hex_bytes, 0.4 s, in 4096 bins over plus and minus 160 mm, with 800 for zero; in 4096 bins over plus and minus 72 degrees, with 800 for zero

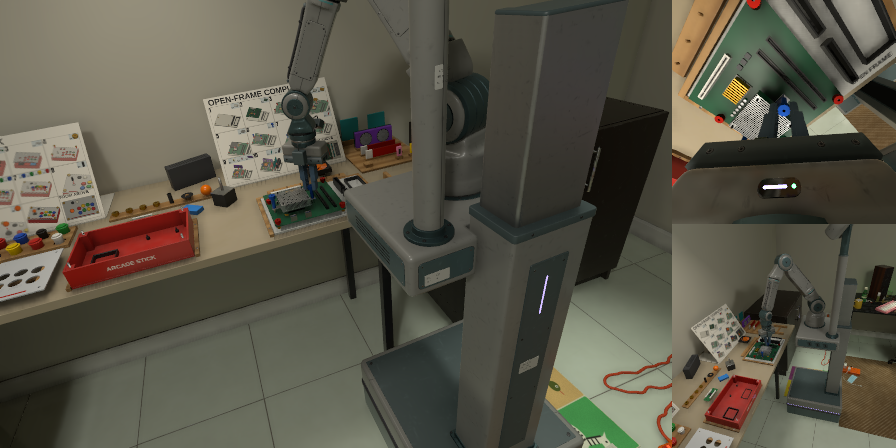R -121 465 972, 0 100 0, 93 0 -36, 16. Base. Camera 544, -6 52 85, 99 11 0

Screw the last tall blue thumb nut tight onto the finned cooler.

8087F9800800802CFFE69800800800
